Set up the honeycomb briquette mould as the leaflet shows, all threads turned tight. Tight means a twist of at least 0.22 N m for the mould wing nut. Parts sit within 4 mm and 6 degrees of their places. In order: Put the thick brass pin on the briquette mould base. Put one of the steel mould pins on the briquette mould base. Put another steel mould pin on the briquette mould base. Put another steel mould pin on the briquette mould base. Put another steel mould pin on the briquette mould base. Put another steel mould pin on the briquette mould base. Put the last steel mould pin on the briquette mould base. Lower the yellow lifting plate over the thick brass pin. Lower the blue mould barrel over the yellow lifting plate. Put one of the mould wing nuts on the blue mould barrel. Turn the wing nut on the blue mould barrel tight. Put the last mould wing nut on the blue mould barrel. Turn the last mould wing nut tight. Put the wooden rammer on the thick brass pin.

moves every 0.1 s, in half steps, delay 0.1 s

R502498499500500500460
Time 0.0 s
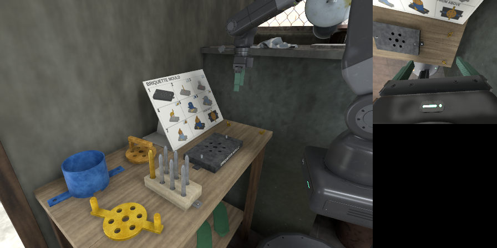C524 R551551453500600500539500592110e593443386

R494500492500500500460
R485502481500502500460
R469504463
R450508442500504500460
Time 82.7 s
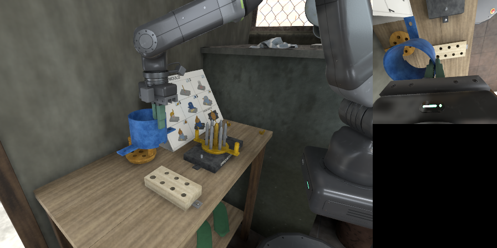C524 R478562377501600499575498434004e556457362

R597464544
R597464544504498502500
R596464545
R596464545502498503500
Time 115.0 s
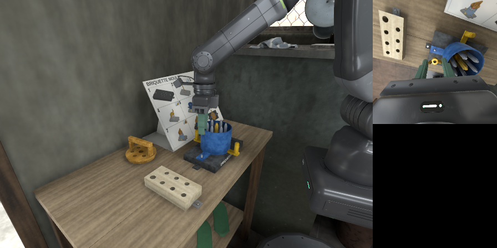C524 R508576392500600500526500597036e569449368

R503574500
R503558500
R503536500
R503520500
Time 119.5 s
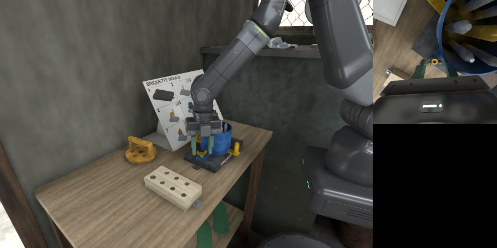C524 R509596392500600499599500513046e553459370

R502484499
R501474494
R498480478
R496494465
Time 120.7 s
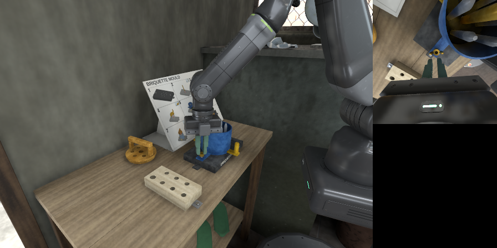C524 R508592387500600500599500513001e556457367

hold
R503500500
R503510500
R500518503
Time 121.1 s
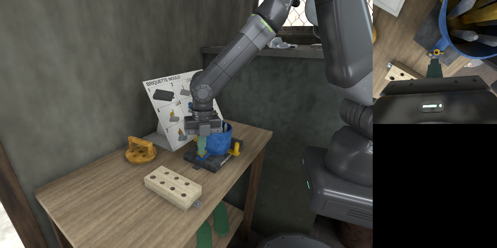C524 R508592387500600500599500513000e556457367

R483512511
R469502522
R480498536
R500500546501500502500
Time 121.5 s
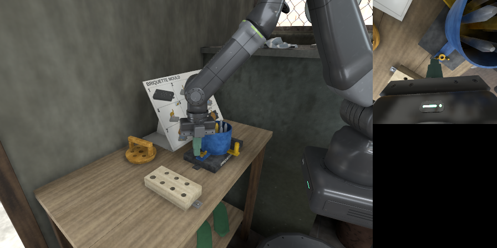C524 R503595390501600499599499513000e552460368

R525500542
R544498524
R550498499
R547498479
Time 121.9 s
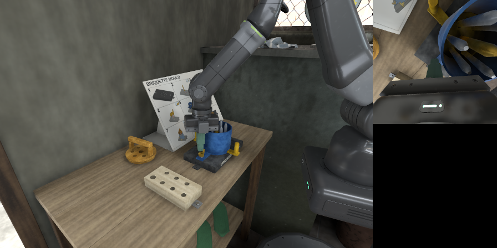C524 R509595397500600500599500513000e554459373

R527498459
R505500451
R478500456
R459500473
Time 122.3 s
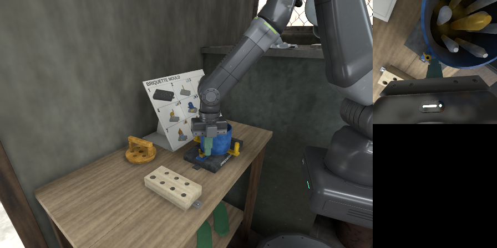C524 R513595389500600500599500513000e556457369

R453500498
R456500522
R476498541
R500498548
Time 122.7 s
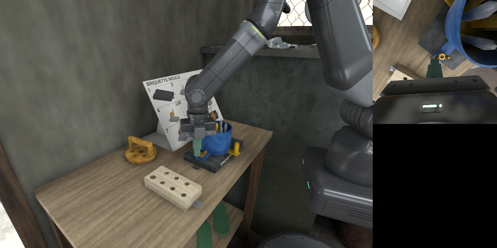C524 R503595390500600500599500513000e552460368

R523500543
R542500528
R550498502
R548498480
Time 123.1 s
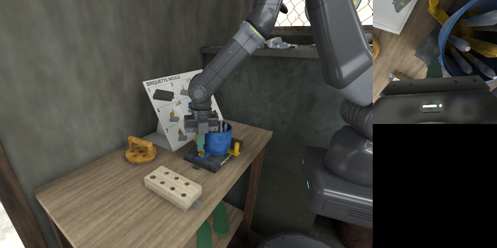C524 R509595397500600500599500513000e553460373

R529498459
R506500449
R480500455
R461500472
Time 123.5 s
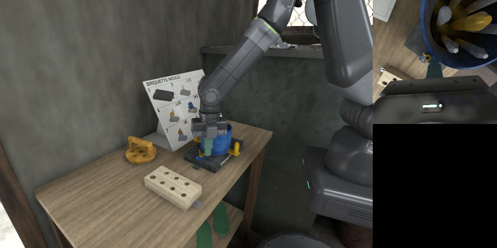C524 R513595389500600500599500513000e556457369

R455500497
R456498519
R475498540
R497498548
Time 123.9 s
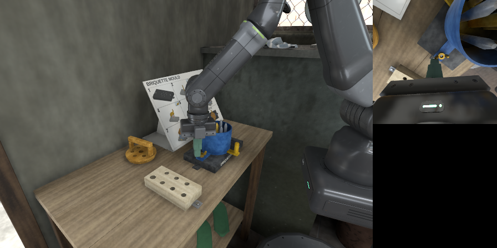C524 R503595390500600500599500513000e552460368

R522498544
R541498529
R549498505
R549500482
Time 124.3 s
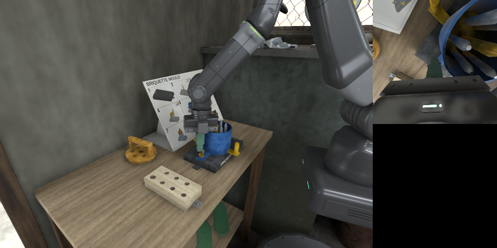C524 R508595397499600500599501513000e553460373

R533498461
R510500451
R486500453
R463498468
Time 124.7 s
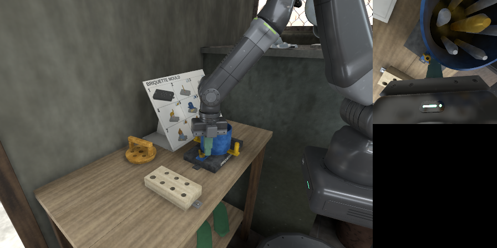C524 R513595389500600500599500513000e556457369

R454498496
R454500518
R474500538
R496498546
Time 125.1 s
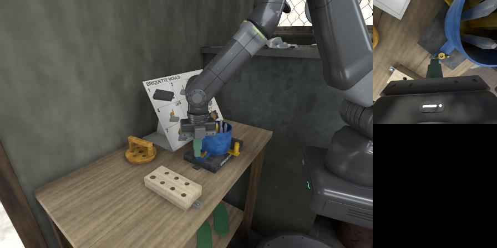C524 R503595390500600500599500513000e552460368

R519498544
R539498531
R551498506
R550498486
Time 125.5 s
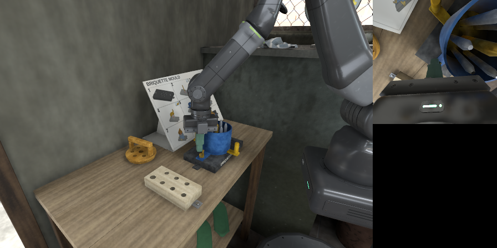C524 R508595397499600500599501513000e553460373

R529498465
R507500457
R503500468
R504498482499498498516
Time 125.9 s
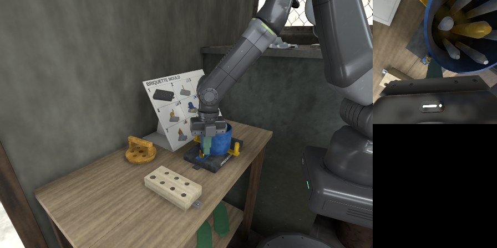C524 R513595391500600501599500513000e556457370

R500490497
R500486503
R492488506500504500500
R483494511500506500500
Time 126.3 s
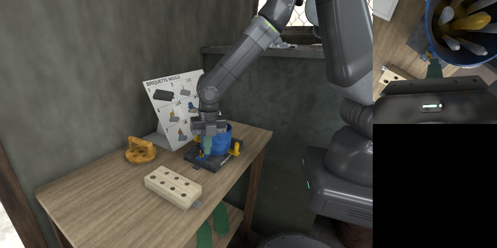C524 R512593390500600500599500513008e557456368

R483498513500506500500
R486500511
hold
hold
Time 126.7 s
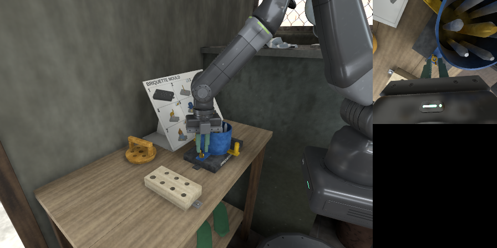C524 R508593392500600500600500510016e555458370

R503498500
hold
hold
R502506499
R502510499
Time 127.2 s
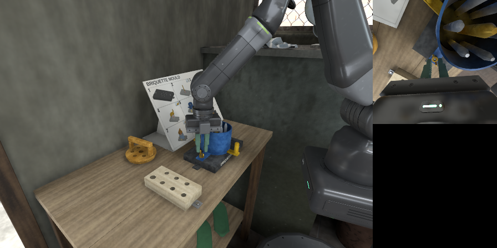C524 R508593392500600500600500510016e555458370

R503510500
R503506500500508500500
R503502500500540500500
R502500499500572500500
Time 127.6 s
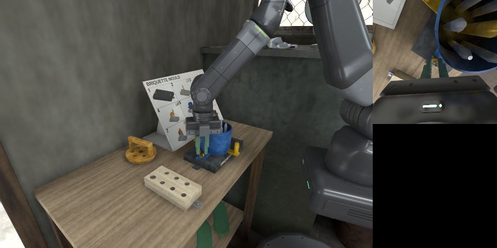C524 R509595392501600500600499503016e554459370

R502498499500588500500
R500498500501588502500
R501498502501570502500
R503498500500550500500
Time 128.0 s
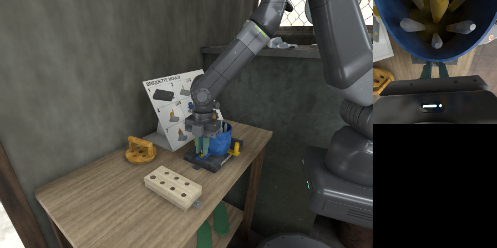C524 R508595392500600500582500443016e553459370

R503498500500542500500
R503498500500540500500
R503498500500540500500
R502498499500542500500
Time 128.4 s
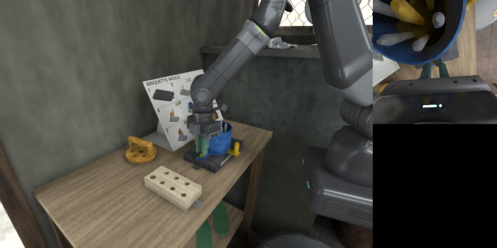C524 R508595392501600500560500420018e553459370

R502498499500542500500
R503498500501538502500
R503498500501524502500
R503498500500512500500
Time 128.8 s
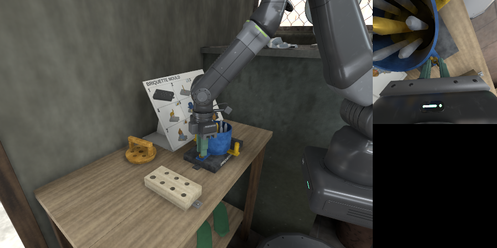C524 R508595392500600500536500407020e554459370

hold
hold
R502498499500504500510
R502498499500504500509
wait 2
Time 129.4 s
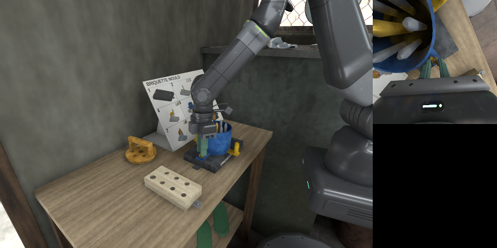C524 R508595392500600500534500406020e554459370

hold
hold
R501492502
R501480502
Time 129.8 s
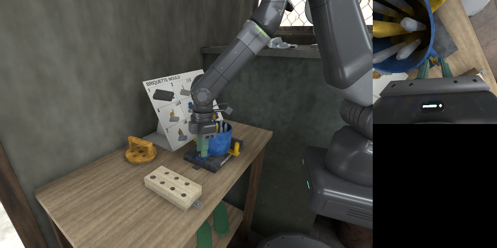C524 R508595392500600500533500406029e554459370

R503472500500496500500
R502472499500490500500
R496468501500478500500
R488462504500460500500
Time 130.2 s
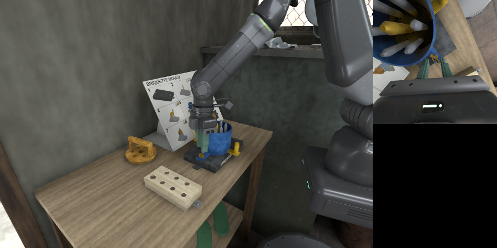C524 R508590392500600500536500407029e557456369

R476462506500448500507
R461470508500442500500
R446478512500440500500
R438484515500440500500
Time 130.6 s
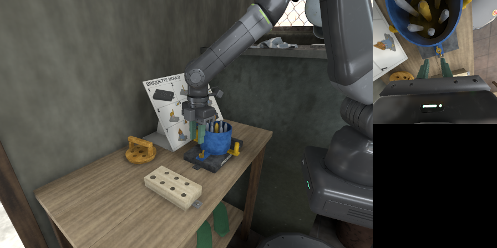C524 R503583393500600500568500426030e559455369

R437486516500440500500
R437488513498440501500
R437488513498440501500
R435486515500438500500
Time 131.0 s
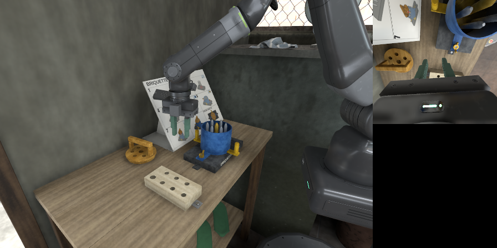C524 R488580397500600500593500464036e553460371

R435488515500438500500
R437488513500440500500
R437486513501440502500
R435486515501440502500
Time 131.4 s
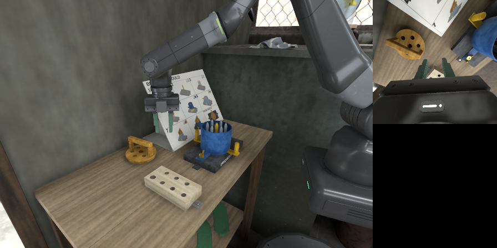C524 R473577400501600500599499511036e545466373

R435488515500440500500
R438490515500440500500
R446498512498440501500
R459508509498444501500
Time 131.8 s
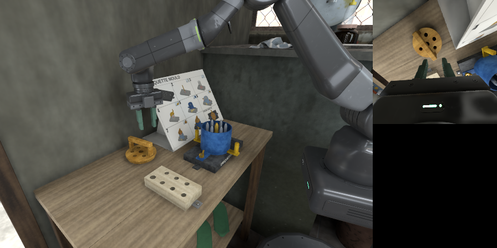C524 R459575403501600500584499554036e537475374

R472518506501452502500
R485522504501460502500
R494522502500470500500
R501520502500482500500
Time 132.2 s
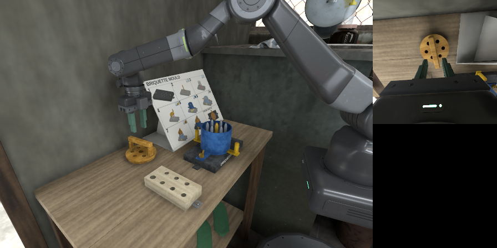C524 R452578405500600500558500582036e531482375

R503518500500492500500
R502516499
R500512500
R503506500
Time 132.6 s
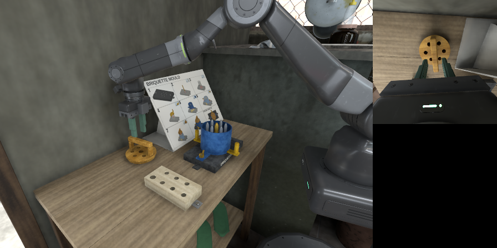C524 R451583405501600500550500586036e530484376

hold
hold
hold
R503510500
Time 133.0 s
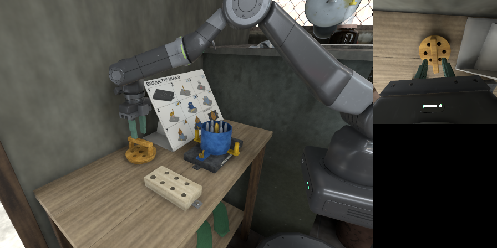C524 R451584405501600500550500586036e529484376

R503524500
R503536500
R500538500
R503530500
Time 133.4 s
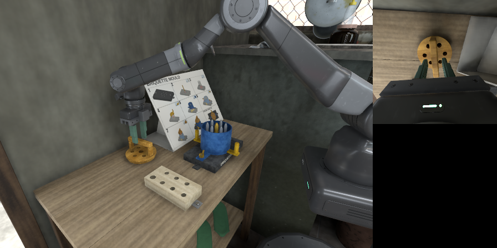C524 R451590405501600500550500586036e528487376

R503518500
R503506500
hold
R502498499498500501464
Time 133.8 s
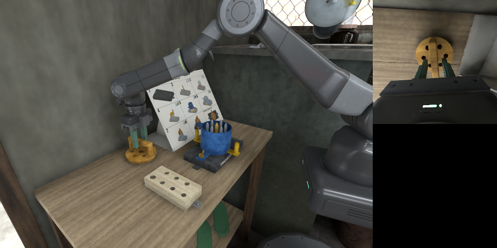C524 R451594405501600500550500586036e527489376

hold
hold
hold
hold
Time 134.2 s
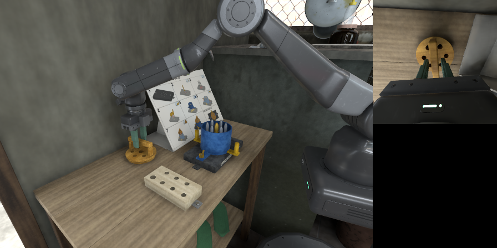C524 R451594405500600499550500586020e527489376

hold
R501496502
R501482502
R503464500
R503434500501502502500
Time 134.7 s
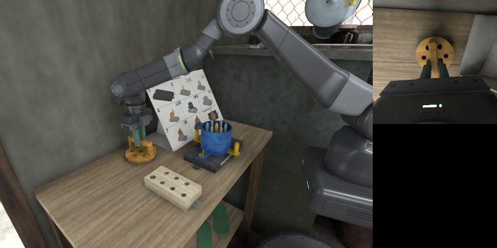C524 R451593405500600499550500586017e527488376

R503408500
R502392499500502500500
R503390500499504498500
R508390501500504500500
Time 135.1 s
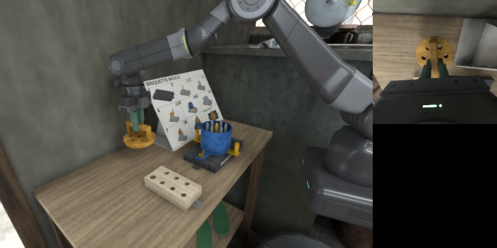C524 R451574405500600500552500586017e532480375

R521394501500504500500
R548414503500504500500
R576440507500504500500
R599468510500504500500
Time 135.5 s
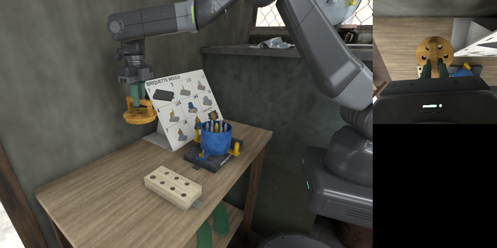C524 R457553405500600500554500584017e541470375

R607490511500504500500
R610500511
R611502510500504497500
R610500508
